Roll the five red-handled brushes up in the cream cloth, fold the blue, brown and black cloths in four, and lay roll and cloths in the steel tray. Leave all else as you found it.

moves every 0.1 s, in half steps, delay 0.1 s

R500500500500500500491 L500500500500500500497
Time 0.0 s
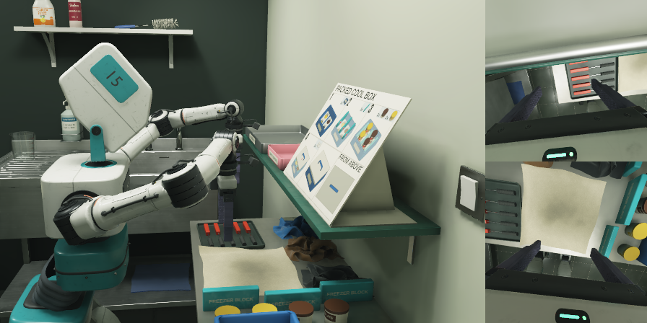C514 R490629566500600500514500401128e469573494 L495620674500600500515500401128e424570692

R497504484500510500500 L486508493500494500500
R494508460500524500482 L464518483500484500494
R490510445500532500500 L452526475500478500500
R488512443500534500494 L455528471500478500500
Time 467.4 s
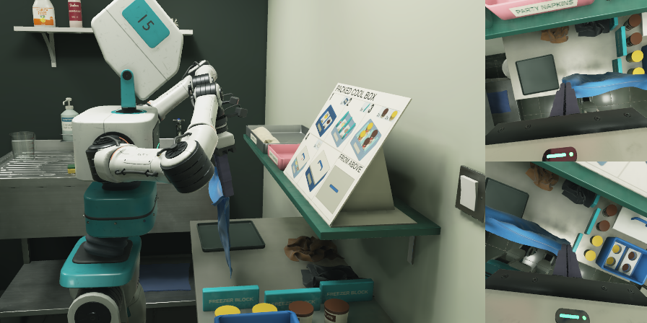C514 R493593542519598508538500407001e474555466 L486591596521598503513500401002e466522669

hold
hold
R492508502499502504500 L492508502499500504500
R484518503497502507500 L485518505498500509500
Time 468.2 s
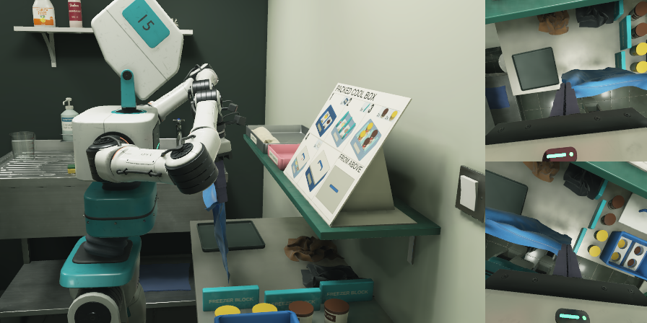C514 R488599543513599505536500407001e475556468 L481597598514599502513500401002e467525672

R483532506496504509500 L482532504498500511500e505512505
R491532504498504509500 L491534504498500509500
R503534504 L505534503
R517534503502500498500 L517532503502500498500
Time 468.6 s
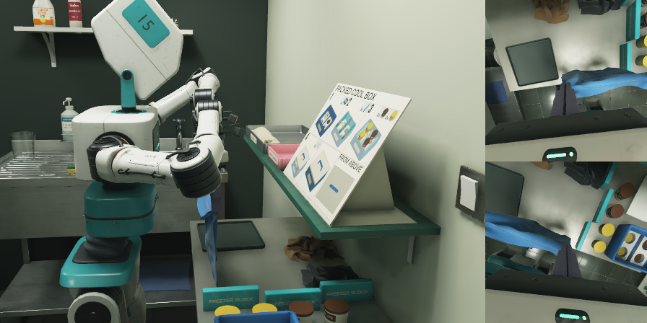C514 R485606544507600502533500406001e478559470 L478604599507600501513500401002e469528673

R529534504 L529534504501500496500
R538534504501500496500 L538534504501500494500
R542536506502500491500 L542536506500500492500
R542538506504500489500e494514493 L542538506502500489500
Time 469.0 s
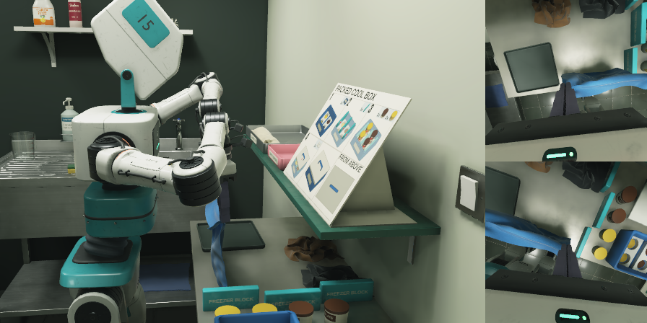C514 R491614545509599503533500406001e478563470 L484612600510599501513500401002e471532673

R542538504504500489500 L542540506502500489500
R546538505504500489500 L546538505501500487500
R546540507504500489500 L546538505499500488500
R546540505504500489500 L546540505500500490500
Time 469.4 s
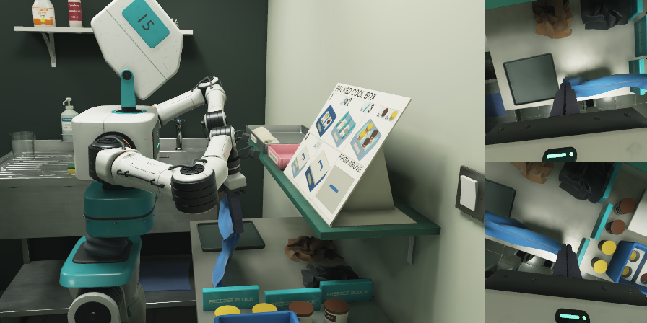C514 R502624546518598506533500406001e477568469 L495621601519598502513500401002e474537672

R546540505504500489500 L544542505502500489500
R546542505504500491500 L546542507502500489500e510516490
R548544506502500491500 L548544506500500492500e510518490
R548546506502500491500 L548546506500500492500
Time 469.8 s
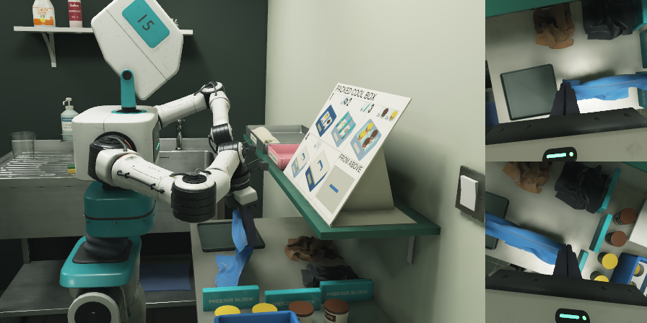C514 R511632547524597509533500406001e477572469 L504630602525597504513500401002e476540671

R546544507504500491500 L546544507500500492500
R540538504504500491500 L540538504500500492500
R529528504502500491500 L529528502500500492500
R519516504503500493500 L519518502500500492500
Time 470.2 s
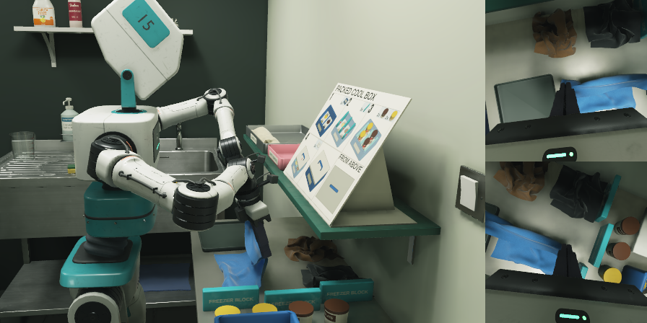C514 R521641549530595511534500406001e477576470 L513639603531595504513500401002e478546669

R509508502 L511508502501500494500
hold
R500500498500502498500
R500500500
